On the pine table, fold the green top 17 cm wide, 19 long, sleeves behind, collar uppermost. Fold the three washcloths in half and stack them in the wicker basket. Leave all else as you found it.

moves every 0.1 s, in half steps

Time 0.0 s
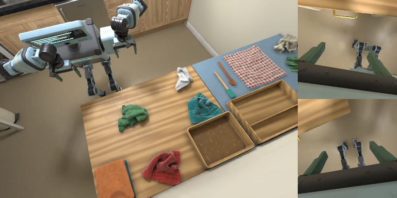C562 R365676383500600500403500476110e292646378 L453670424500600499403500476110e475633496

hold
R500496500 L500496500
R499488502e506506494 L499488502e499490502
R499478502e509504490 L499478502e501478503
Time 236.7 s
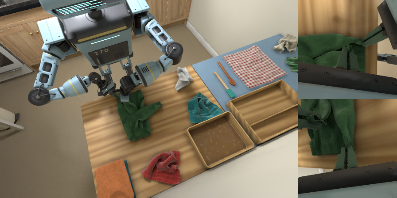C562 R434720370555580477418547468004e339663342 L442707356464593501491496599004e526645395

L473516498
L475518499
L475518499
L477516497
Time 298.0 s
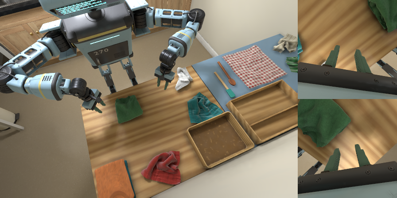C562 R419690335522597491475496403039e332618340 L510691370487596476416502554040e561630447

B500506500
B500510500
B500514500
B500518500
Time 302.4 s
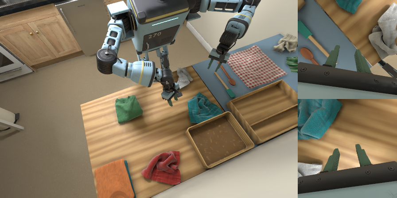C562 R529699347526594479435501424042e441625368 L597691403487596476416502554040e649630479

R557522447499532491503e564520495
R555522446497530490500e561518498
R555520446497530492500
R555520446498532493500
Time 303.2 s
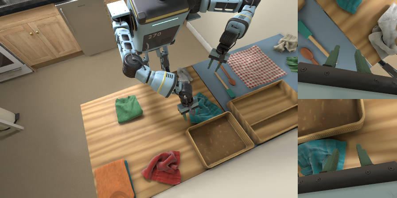C562 R553708324524591467408510461045e471637370 L597691403487596476416502554040e649630479

R511504489
hold
hold
R509518499511510504500
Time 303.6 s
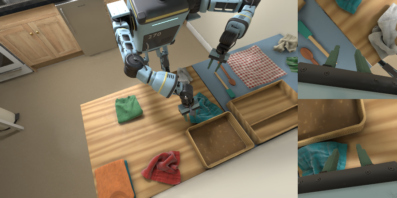C562 R554709323524591466407511464045e472638371 L597691403487596476416502554040e649630479

R517532500521520508496
R521538506523522507500
R518530503521520506500
R514528503518516505500
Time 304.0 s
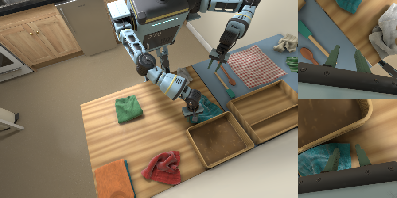C562 R559716323514597479402510481041e487645378 L597691403487596476416502554040e649630479

R507528505
R500528500
R499524497
R500520500500500500490
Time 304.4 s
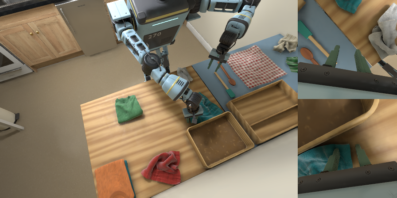C562 R559722324513597481402510483041e494650383 L597691403487596476416502554040e649630479

R504510500
R508502501500500500484
R509500504
R509502504500500500490
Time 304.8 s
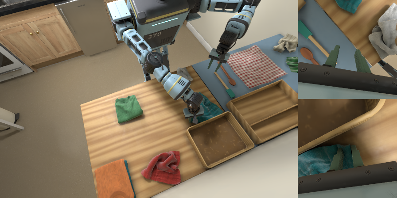C562 R560723324513597481402510483022e498651386 L597691403487596476416502554040e649630479

R508502501
R507500503499500502493
R507502505499500502493e523500524
R503502503500500500494e519504518
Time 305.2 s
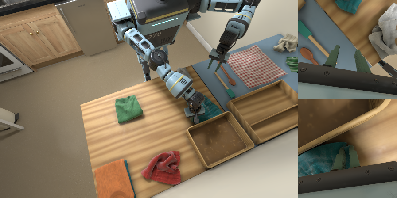C562 R562723325513597481402510483011e504651391 L597691403487596476416502554040e649630479

R501502503500500500494
R500502500500500500495
hold
hold
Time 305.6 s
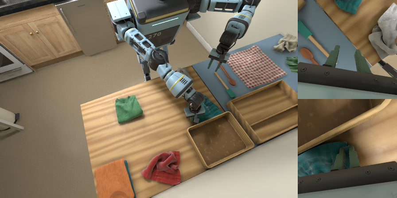C562 R562723325514597481402510483011e505652392 L597691403487596476416502554040e649630479

hold
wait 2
R502498494499500497500e467494470
R500496496498502493500e430486438
R490494503499502491500
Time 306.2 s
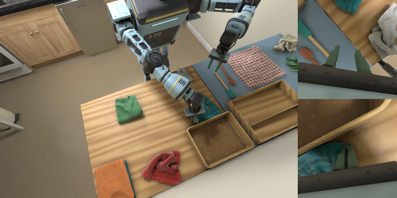C562 R562722325516597480402513484005e498650386 L597691403487596476416502554040e649630479

R489496506502500490500
R493492508502500488500
R493488506499500485500
R490484505498500482500
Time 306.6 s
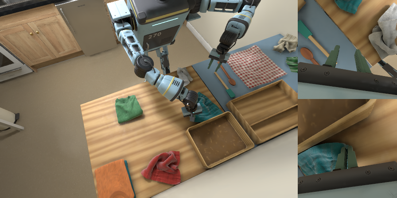C562 R560720326525595480404522483005e484647377 L597691403487596476416502554040e649630479

R490488503499500487500
hold
hold
R502500501
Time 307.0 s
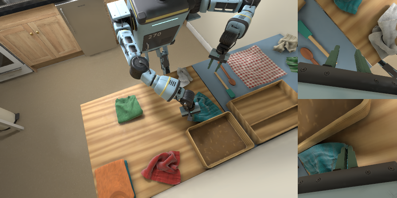C562 R559719326529593480405526483005e478646374 L597691403487596476416502554040e649630479

hold
hold
R477492498501498492500 L493504478499488502500
R454484497499494485500 L489508457500476504500
